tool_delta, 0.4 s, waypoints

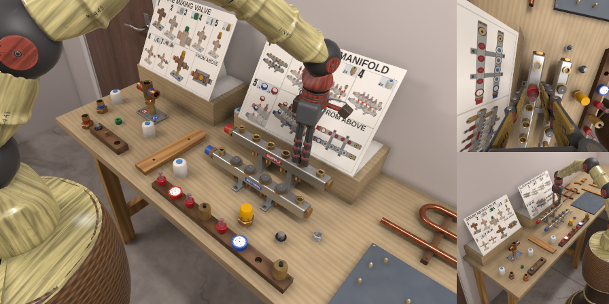R 205 610 709, 0 100 0, -51 0 -86, 33. Base. Camera 760, 0 65 76, 100 0 0

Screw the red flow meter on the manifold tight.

R500500500500501419467 B500500500
